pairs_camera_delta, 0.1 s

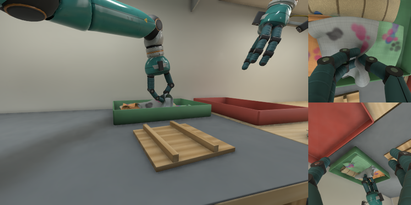R 296 -122 385, -31 91 26, -38 13 -92, 110, tips 0 -64 146, 12 62 147, -12 62 147. L 31 -20 480, 18 93 33, 94 -26 23, 0, tips 0 6 143, 12 -7 145, -12 -8 145. Base. Head -12 8. Camera 117, 0 -99 -14

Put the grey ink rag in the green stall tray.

R: position x=+0 y=+0 z=+0 grip=+1 thumb thumb_x=+0 thumb_y=+0 thumb_z=+0 index index_x=+0 index_y=+0 index_z=+0 middle middle_x=+0 middle_y=+0 middle_z=+0 | L: position x=+6 y=+1 z=+2 rotation rx=+0.0 ry=+0.1 rz=-1.0 thumb thumb_x=+0 thumb_y=-15 thumb_z=-8 index index_x=+0 index_y=+13 index_z=-6 middle middle_x=+0 middle_y=+14 middle_z=-6 | base forward=+0 left=+0 turn_left=+0.0 | head pan=+0.1 tilt=+0.0
